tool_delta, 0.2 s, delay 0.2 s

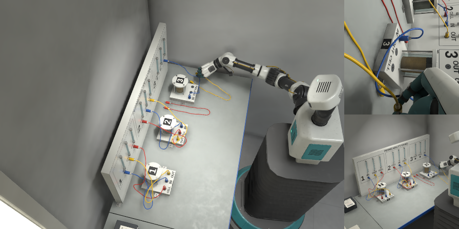R 153 1692 1376, -58 69 42, -62 -5 -78, 3, tips 13 35 125, 15 59 127, 7 46 62, -10 43 56, -22 42 51. Base. Camera 1762, -1 85 53, 100 1 0

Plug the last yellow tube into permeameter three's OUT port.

R486511457509529522497t503516495i503483494m500499501r500500500l500500500 B500500500
